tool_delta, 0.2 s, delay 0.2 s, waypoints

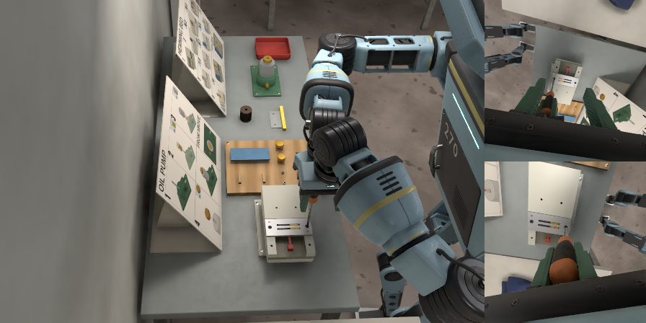R 200 967 779, 0 100 0, 90 0 44, 29. L 185 847 636, 0 100 9, -100 0 -5, 60. Base. Camera 1193, 2 75 66, 100 -3 0

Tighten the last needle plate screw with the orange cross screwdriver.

R496495500499500392471 L499500500500500500500 B500500500
